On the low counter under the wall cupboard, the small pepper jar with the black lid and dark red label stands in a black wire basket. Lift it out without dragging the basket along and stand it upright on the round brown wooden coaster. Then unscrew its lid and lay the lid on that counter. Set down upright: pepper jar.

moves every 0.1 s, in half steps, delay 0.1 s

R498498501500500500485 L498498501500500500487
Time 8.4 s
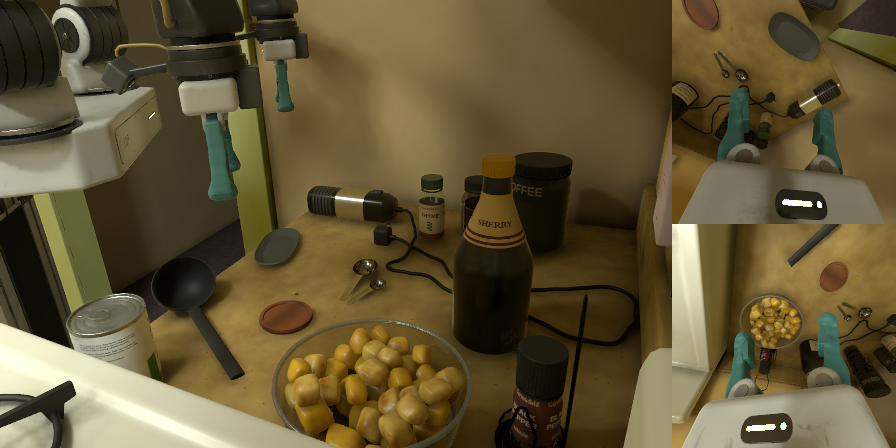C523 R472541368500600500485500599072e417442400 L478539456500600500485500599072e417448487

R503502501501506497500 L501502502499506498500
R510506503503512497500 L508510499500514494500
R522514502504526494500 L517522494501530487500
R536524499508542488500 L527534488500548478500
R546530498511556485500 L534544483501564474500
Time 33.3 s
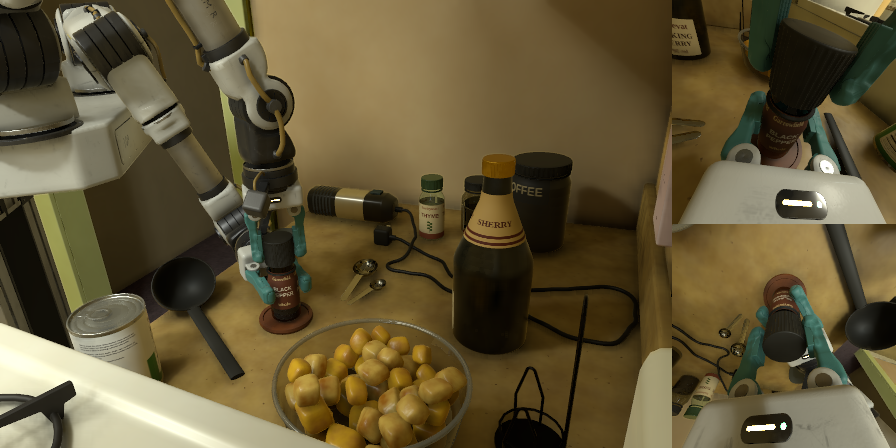C523 R477578402499600501402499480039e440459388 L480590398548514413412500452038e419512443

R498492501
hold
hold
hold
R499490503
R499480503
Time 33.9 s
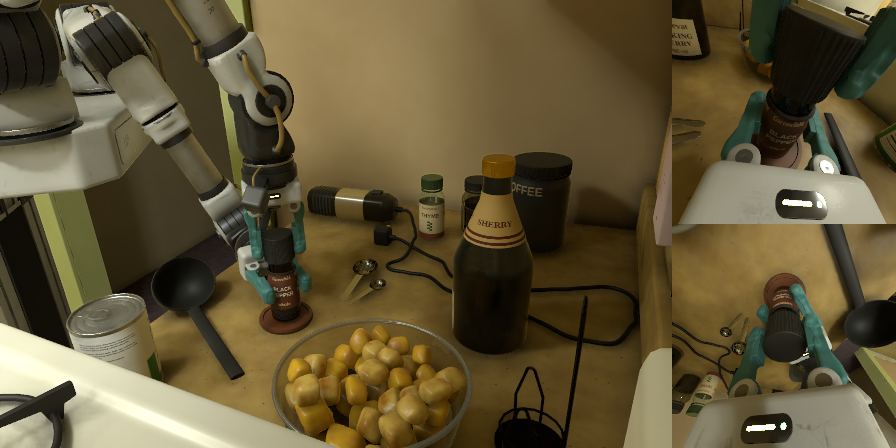C523 R477577402499600501402499480039e439458388 L480590398548514413412500452038e419512443

R496466501
R496460501
R500464500500502500500
R506474500500506500500
R518486496500516500500
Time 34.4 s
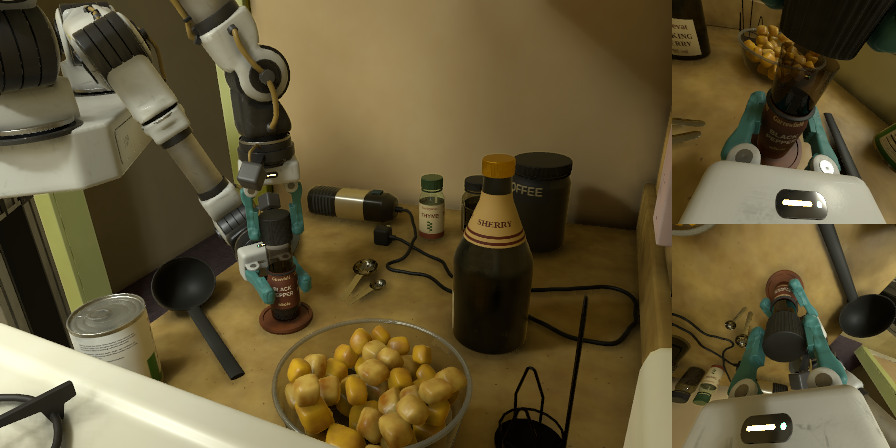C523 R477569401499600500402500482039e433453388 L479590398548514413412500452038e420512443

R529494491500526500500
R534498489500532500500
R538498488499536498500e517516494
R540496487499538498500e519516493
R540498487499536498500e520518497
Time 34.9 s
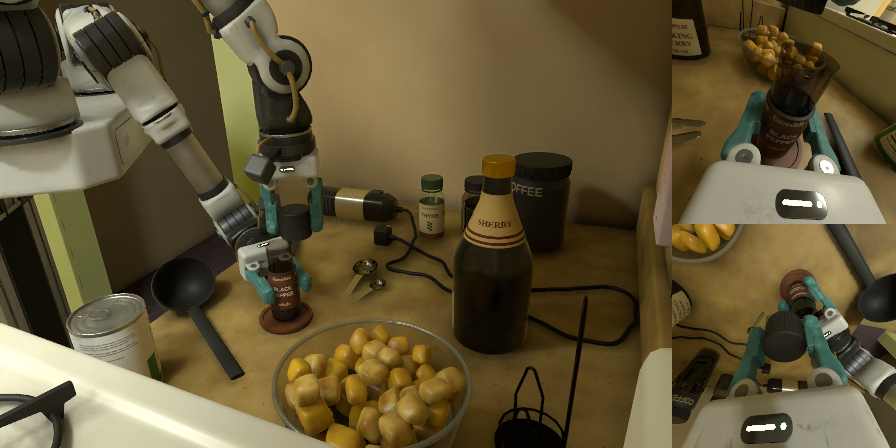C523 R485568399499600501400499504039e436456388 L480590398548514413412500452038e419512443

R541504489497536499500e523520500
R539512490497538499500e528526500
R539528490500536500500e536534499
R538548488500534500500e544544498
R534564487499532498500
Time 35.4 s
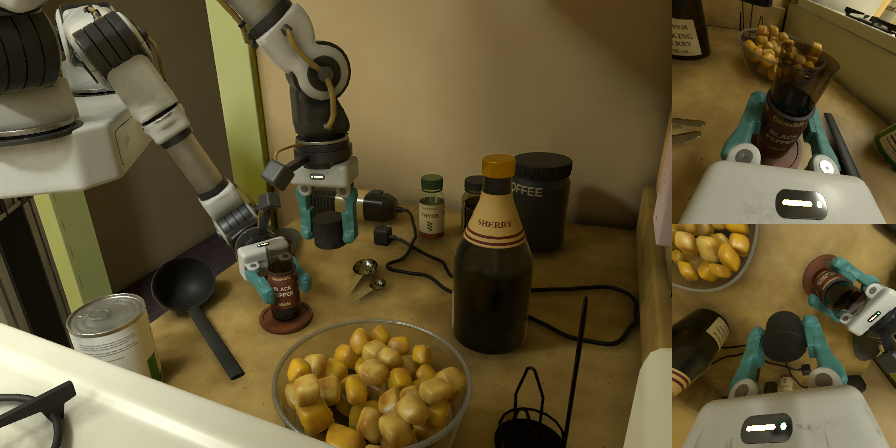C523 R497572395499600500408499539039e445464387 L479590398548514413412500452038e419512443

R530572489499528498500
R519574495499518498500
R510574498499510498500
R502570499
R498562501
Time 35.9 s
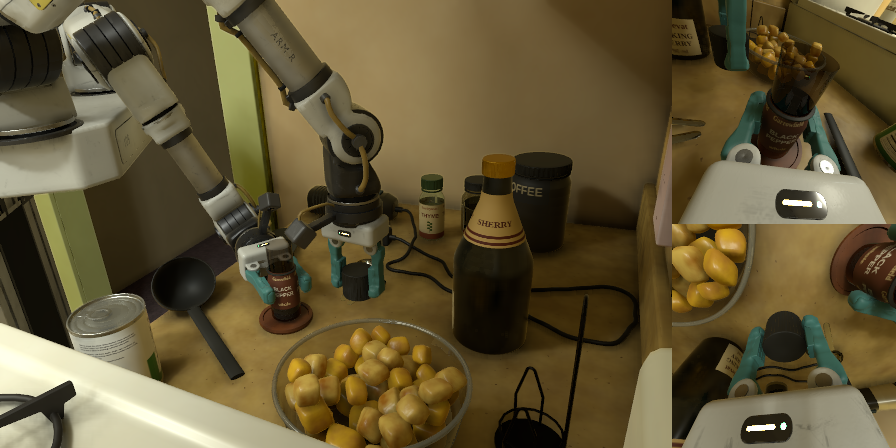C523 R503590393499600500416499555039e454476387 L480590398548514413412500452038e419512443

R496548501
R497532503
R498518501
R497510503
hold
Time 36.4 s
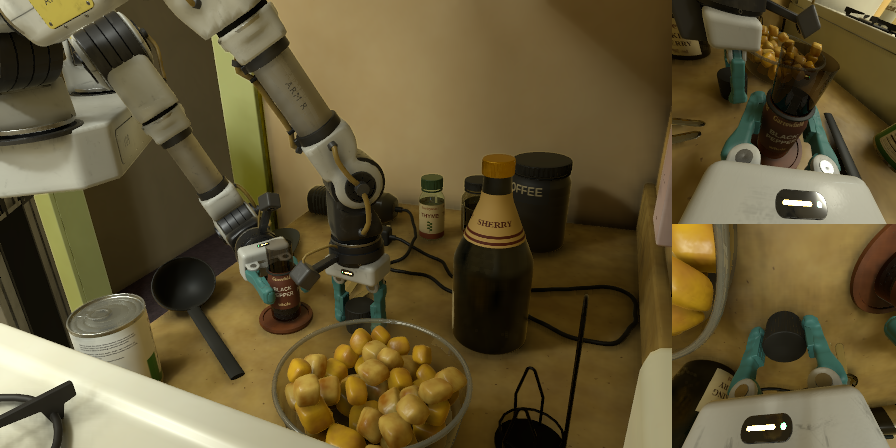C523 R503602393500600500417500555039e458485387 L480590398548514413412500452038e419512443

hold
R498498501498500501522 L498498501500500500523
hold
hold
hold
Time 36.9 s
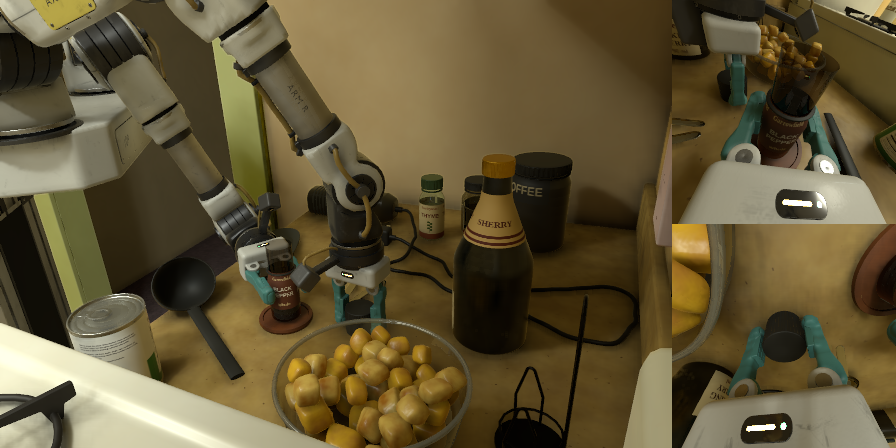C523 R503602393499600500417500555041e458485388 L480590398548514413412500452038e419512443

hold
hold
hold
hold
R499490503 L495496508
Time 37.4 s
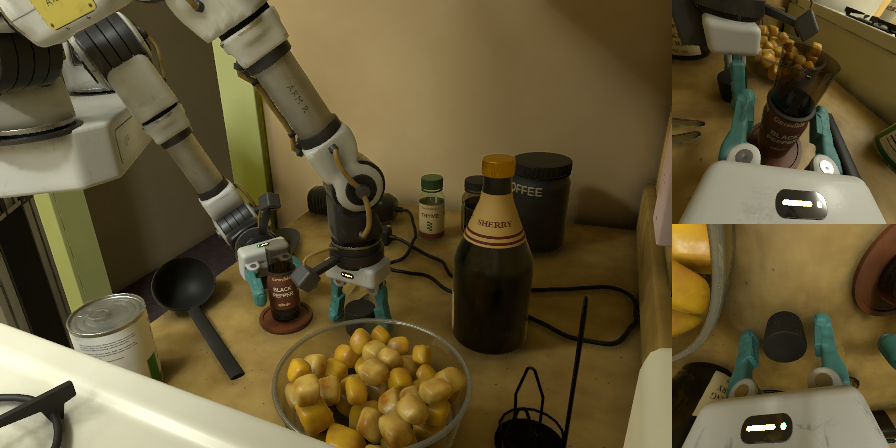C523 R503602393499600500417500555061e458486388 L480590398548514413412500452061e419512443

R499480503 L491494516
R498464501 L485492527
R496452501 L478490538
R498438501 L474484546
R498432501 L473474548
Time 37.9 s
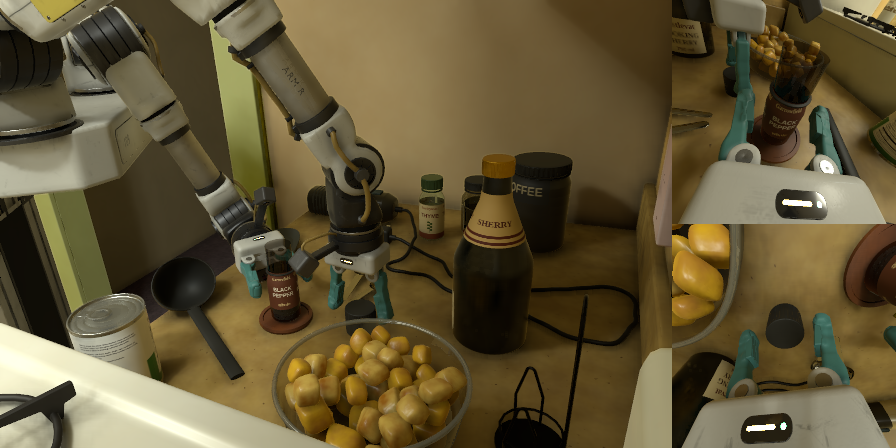C523 R503594393500600500417500555061e455478388 L476588404548514413412500452061e419509442

R498434501 L474462546
R499444503 L477450541
R496460501 L481444535
R498472501 L483442530
R498486501 L488454519
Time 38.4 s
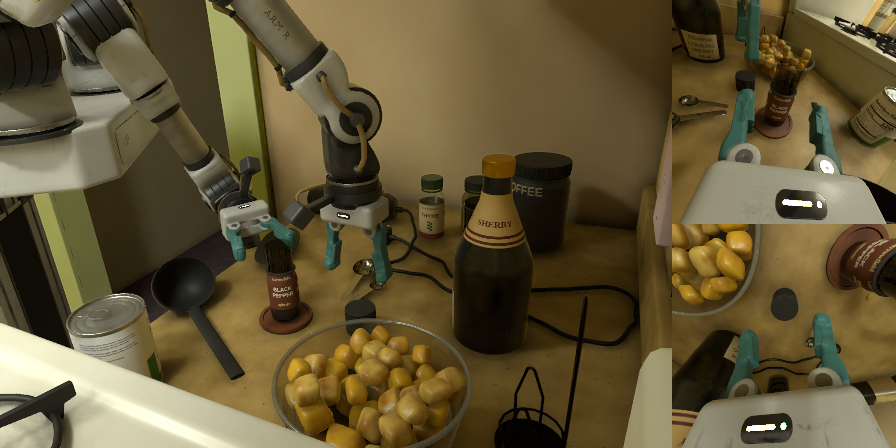C523 R503581393500600500417500555061e450470388 L471577414548515413412500452061e416498441

R499494503 L492470512
L496484506
hold
L499498503
hold
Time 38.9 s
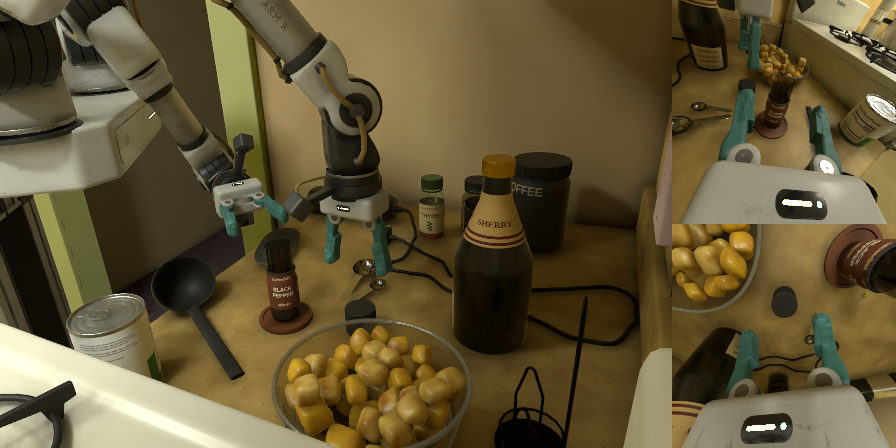C523 R503580393499600500417500555061e450470388 L469572416548514413412500452061e415494441

hold
hold
hold
hold
hold
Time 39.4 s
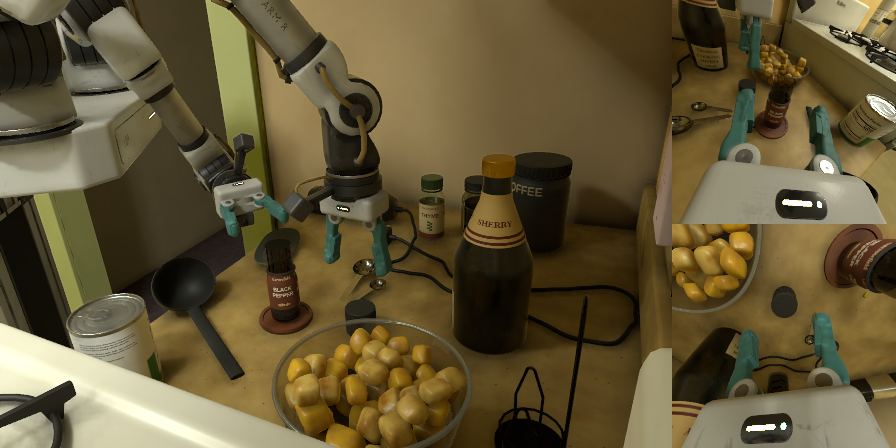C523 R503580393499600500417500555061e450470388 L469572417547514413412500452061e415495442

hold
hold
hold
hold
hold
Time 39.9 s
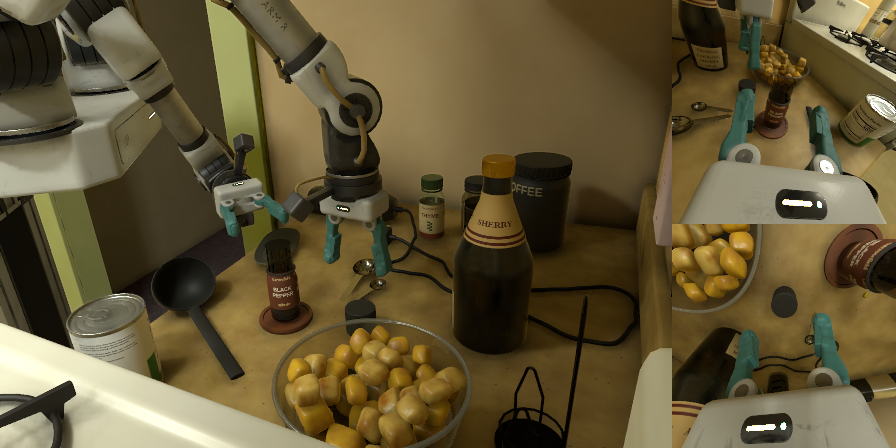C523 R503580393499600500417500555061e450470388 L469572417548514413412500452061e415495442

done
